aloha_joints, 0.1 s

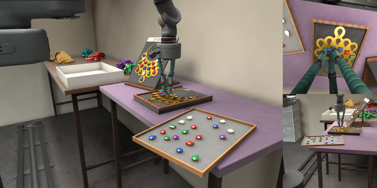R joints 17 -32 62 85 -10 39 -45, 619 58 68, -1 0 -100, -76 65 1, 19. Torso joints 840. Camera 98 -652 325, 46 84 -30, 87 -49 -3
[0.305, -0.556, 1.087, 1.482, -0.175, 0.681, -0.784, 0.15, 0.840]

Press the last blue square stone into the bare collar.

[0.287, -0.557, 1.106, 1.463, -0.164, 0.670, -0.754, 0.11, 0.840]
